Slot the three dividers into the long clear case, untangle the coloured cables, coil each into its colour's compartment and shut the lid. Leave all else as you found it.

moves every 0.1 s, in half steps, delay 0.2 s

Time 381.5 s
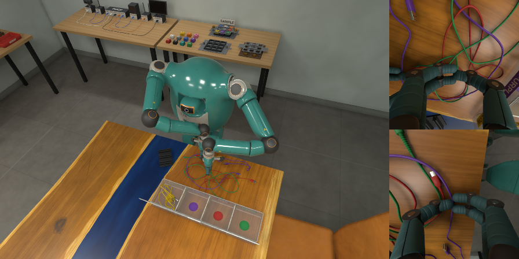C548 R500813474500600500535500594000t500491630i512505632m488503631e433722469 L506802441500600500488500401000t500507629i512497630m488497630e581743439

Rt500507495i500494496m500495496
R500502500t500509495i500493496m500493496
hold
hold
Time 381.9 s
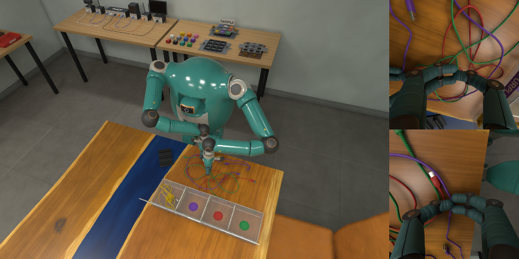C548 R500813474500600500535500594000t500491629i512504630m488502630e433722470 L506802441500600500488500401000t500507629i512497630m488497630e581743439

hold
hold
L500514500
L500526500
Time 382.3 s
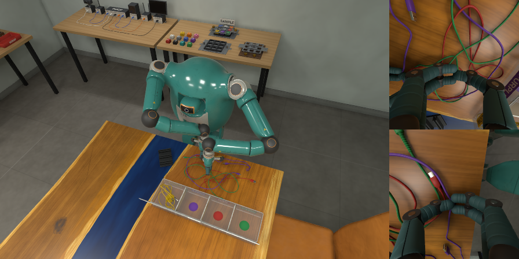C548 R500813474500600500535500594000t500492630i512503630m488502630e433722470 L506802441500600500488500401000t500507629i512497630m488497630e581743439

L500532500
L500530500
L500518500
hold
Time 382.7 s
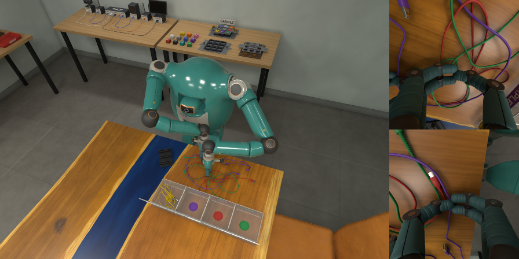C548 R500813474500600500535500594000t500492630i512503630m488502630e433722470 L506808441500600500488500401000t500507629i512497630m488497630e581745440

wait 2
L500504500
L500508500
L500510500
L500510500
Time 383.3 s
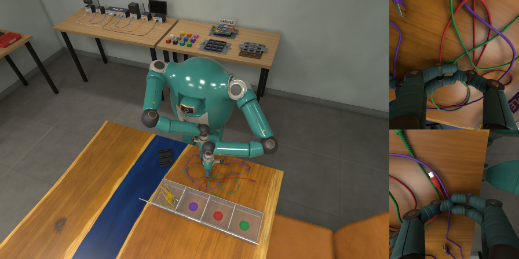C548 R500813474500600500535500594000t500492630i512503630m488502630e433722470 L506810441500600500488500401000t500507629i512497630m488497630e581746440

L500510500
L500508500i500502499m500502499
L500508500t500498499i500504499m500503499
L500510500t500496497i500505498m500504498
